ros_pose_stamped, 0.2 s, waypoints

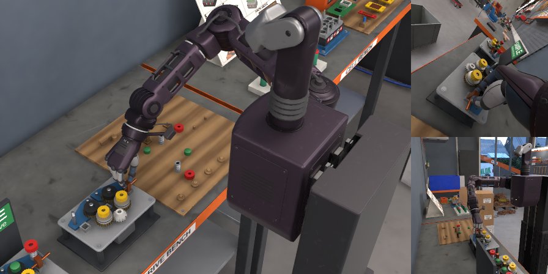R 417 42 987, -1 0 -100, 1 100 0, 3, tips 13 28 104, 13 48 105, 6 38 53, -9 36 47, -18 35 43. Base. Camera -275 717 1990, 42 -61 -67, -81 -59 3
pose: {position: {x: 0.4166, y: 0.0421, z: 0.9872}, orientation: {x: -0.007, y: -1.000, z: -0.002, w: 0.003}}
gripper: {position: 0.0027}
thumb: {thumb_x: 0.0128, thumb_y: 0.0277, thumb_z: 0.1040}
index: {index_x: 0.0134, index_y: 0.0479, index_z: 0.1053}
middle: {middle_x: 0.0056, middle_y: 0.0382, middle_z: 0.0527}
ring: {ring_x: -0.0087, ring_y: 0.0356, ring_z: 0.0471}
little: {little_x: -0.0182, little_y: 0.0350, little_z: 0.0431}
base: {forward: 0.0000, left: 0.0000, turn_left: 0.000}

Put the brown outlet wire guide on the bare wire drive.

pose: {position: {x: 0.4167, y: 0.0422, z: 0.9884}, orientation: {x: -0.007, y: -1.000, z: -0.002, w: 0.003}}
gripper: {position: 0.0044}
thumb: {thumb_x: 0.0128, thumb_y: 0.0257, thumb_z: 0.1040}
index: {index_x: 0.0134, index_y: 0.0500, index_z: 0.1053}
middle: {middle_x: 0.0055, middle_y: 0.0381, middle_z: 0.0525}
ring: {ring_x: -0.0089, ring_y: 0.0353, ring_z: 0.0473}
little: {little_x: -0.0179, little_y: 0.0349, little_z: 0.0430}
